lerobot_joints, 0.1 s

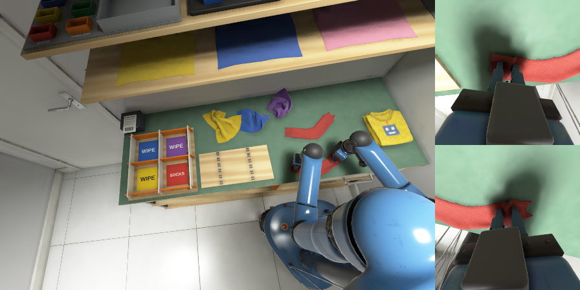R joints -23 -4 102 0 -99 -10, 388 -87 14, 0 0 -100, 54 -84 0, 21. L joints -20 -9 107 0 -99 0, 363 109 14, 0 0 -100, -34 -94 0, 21. Torso joints 706. Base. Camera 112 444 1044, 39 6 -92, -11 -99 -11
{"right_j1.pos": -22.6, "right_j2.pos": -3.5, "right_j3.pos": 102.2, "right_j4.pos": 0.0, "right_j5.pos": -98.5, "right_j6.pos": -10.2, "right_grip.pos": 22, "left_j1.pos": -20.4, "left_j2.pos": -8.5, "left_j3.pos": 107.2, "left_j4.pos": 0.2, "left_j5.pos": -98.7, "left_j6.pos": 0.3, "left_grip.pos": 22, "t1.pos": 706.2, "forward.pos": 0.0, "left.pos": 0.0, "turn_left.pos": 0.0}

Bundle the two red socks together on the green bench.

{"right_j1.pos": -22.5, "right_j2.pos": -3.4, "right_j3.pos": 101.6, "right_j4.pos": 0.0, "right_j5.pos": -98.3, "right_j6.pos": -10.3, "right_grip.pos": 21, "left_j1.pos": -20.3, "left_j2.pos": -8.6, "left_j3.pos": 106.9, "left_j4.pos": 0.2, "left_j5.pos": -98.4, "left_j6.pos": 0.2, "left_grip.pos": 22, "t1.pos": 705.8, "forward.pos": 0.0, "left.pos": 0.2, "turn_left.pos": 0.0}
